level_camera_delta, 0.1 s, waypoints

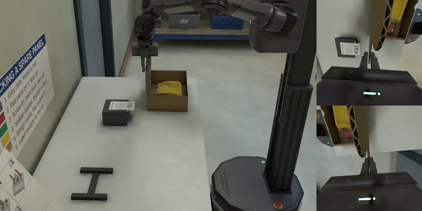R -43 672 1877, 0 100 -6, -100 0 4, 2. L -58 673 1507, 0 100 6, 100 0 -4, 9. Base. Camera 1714, 0 50 87, 100 0 0

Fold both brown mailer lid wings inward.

R500499501500500500498 L500499500500499500491 B500500500
